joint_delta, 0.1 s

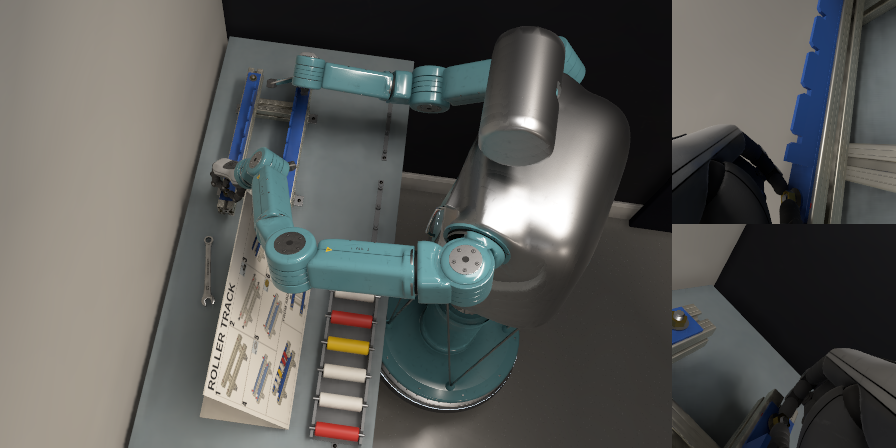R joints 49 0 -27 64 -19 -102 85, 590 -214 859, 0 0 -100, 37 -93 0, 1, tips 18 34 106, 19 57 108, 7 45 63. L joints 86 22 -108 77 40 -56 57, 617 149 863, 8 31 -95, -96 27 0, 2, tips 18 -34 106, 18 -57 108, 6 -44 63. Torso joints 328. Base. Camera 110 751 2365, 15 -39 -91, -90 -43 4

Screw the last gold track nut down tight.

R500500502501501500501499t501503498i500497498m500500500 L500500499499499501498498t500495498i501504498m500499499 B500500500
